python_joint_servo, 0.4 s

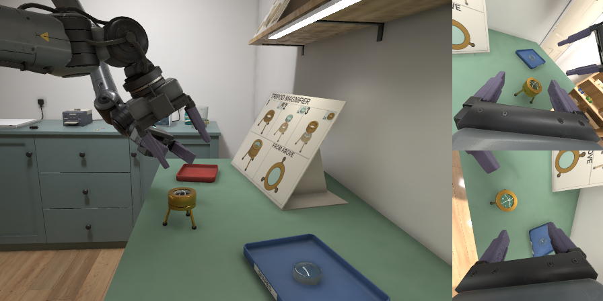R joints -19 28 -38 125 30 -68 106, 345 -163 184, 49 3 -87, 87 0 49, 80. L joints 28 37 -99 90 25 8 -121, 360 -12 133, 46 -84 -28, -77 -54 34, 90. Torso joints 678. Base. Camera 218 -729 317, 34 91 -23, 94 -34 2
right.servo_j([-0.324, 0.494, -0.660, 2.188, 0.530, -1.193, 1.851])
right.gripper.move(0.080)
left.servo_j([0.486, 0.650, -1.721, 1.573, 0.436, 0.137, -2.106])
left.gripper.move(0.090)
torso.move(0.678)
base.move(0.000, 0.000, 0.000)

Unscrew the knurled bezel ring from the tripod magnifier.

right.servo_j([-0.143, 0.201, -0.646, 1.898, 0.653, -1.530, 1.984])
left.servo_j([0.484, 0.526, -1.839, 1.411, 0.488, 0.116, -2.380])
